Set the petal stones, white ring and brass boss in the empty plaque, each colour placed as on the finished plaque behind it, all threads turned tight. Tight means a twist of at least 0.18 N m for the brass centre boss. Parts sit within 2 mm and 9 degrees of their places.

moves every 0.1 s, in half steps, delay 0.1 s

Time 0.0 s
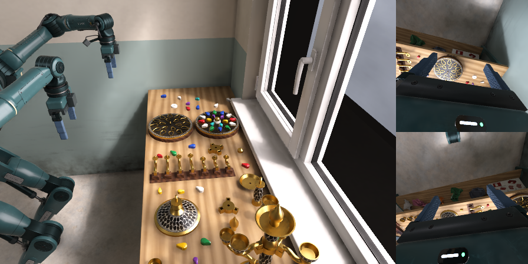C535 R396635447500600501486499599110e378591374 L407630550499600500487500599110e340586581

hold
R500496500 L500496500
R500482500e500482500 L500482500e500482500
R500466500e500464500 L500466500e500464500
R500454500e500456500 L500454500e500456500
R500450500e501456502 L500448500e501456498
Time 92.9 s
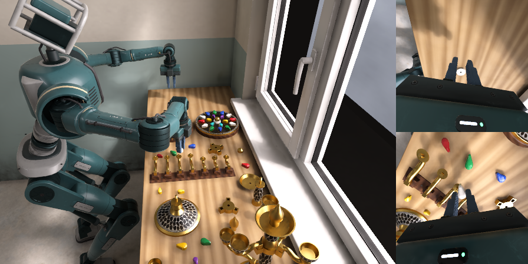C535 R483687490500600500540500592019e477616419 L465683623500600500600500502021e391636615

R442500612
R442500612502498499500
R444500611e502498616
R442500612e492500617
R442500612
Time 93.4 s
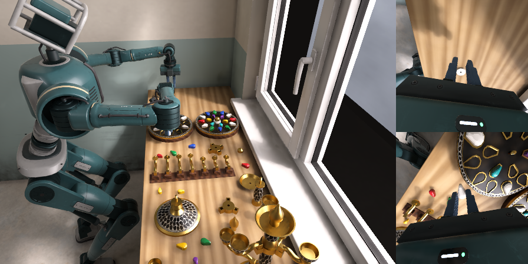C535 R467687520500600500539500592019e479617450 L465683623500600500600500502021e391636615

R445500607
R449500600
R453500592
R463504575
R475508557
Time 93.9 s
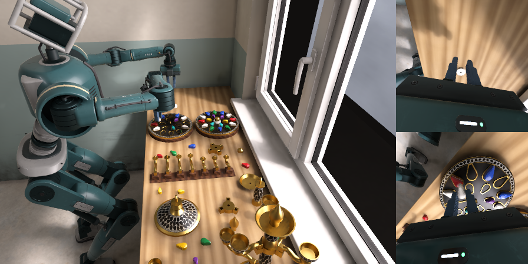C535 R453687548500600500539500592019e470620477 L465683623500600500600500502021e391636615

R488512532
R498514515
R501512504
hold
R502502499
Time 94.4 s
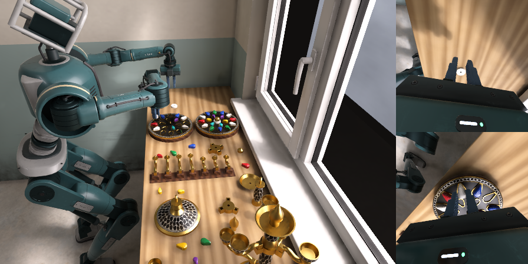C535 R450690554500600501539500592019e467622481 L465683623500600500600500502021e391636615

hold
hold
hold
R502506499500498500500
R503512497
R505516496
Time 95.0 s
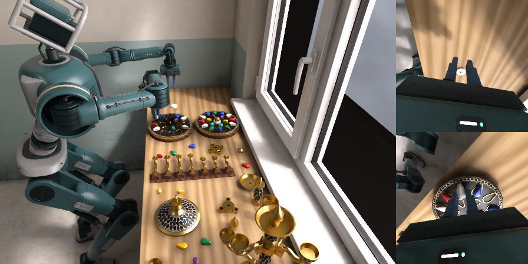C535 R451691554500600501538499592019e468623481 L465683623500600500600500502021e391636615

R507516496
R505514496
R501510498
R500506500
R500506500
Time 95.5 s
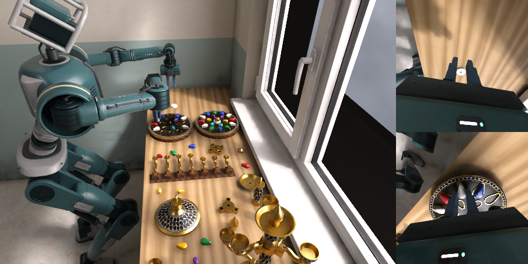C535 R452694553500600501538499592019e468624480 L465683623500600500600500502021e391636615

hold
hold
R501502502500500500510
R501502502500500500507
hold
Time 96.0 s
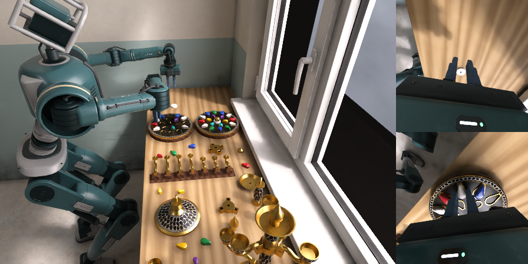C535 R452695553500600501538500592025e468625481 L465683623500600500600500502021e390636615

hold
R498498501
R498488501
R499476498500500500503
R503458489
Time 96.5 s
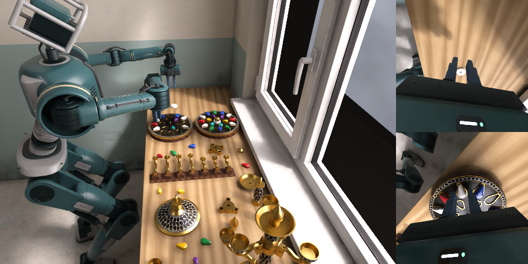C535 R452693553500600501538499592029e468623480 L465683623500600500600500502021e391636615

R506446476500502500500
R509452445500508500500
R513468415500516500500
R516484394500524500500
R517494383499528502500
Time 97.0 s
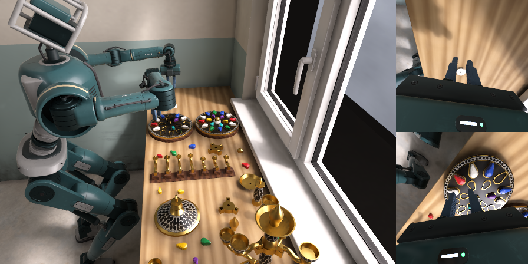C535 R455682536500600501548499588029e476616463 L465683623500600500600500502021e391636615

R519500378498532501500
R519502378500534500500
R517502379500532500500
R517500377498532501500e494492377
R517500379498532501500e483492374
